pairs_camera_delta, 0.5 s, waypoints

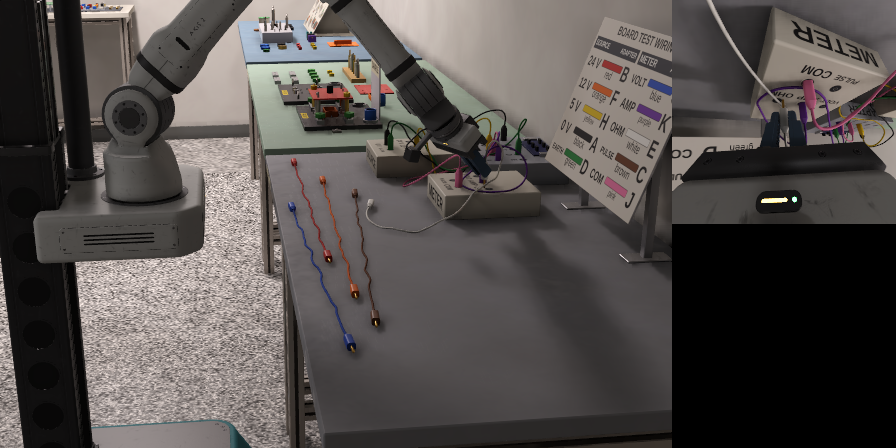R 280 -107 1883, 58 59 57, -52 -27 81, 11. Base. Camera 590, -1 -95 -32

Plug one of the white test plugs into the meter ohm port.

position x=+14 y=+3 z=-8 rotation rx=-0.2 ry=+0.0 rz=+0.0 grip=-11 | base forward=+0 left=+0 turn_left=+0.0
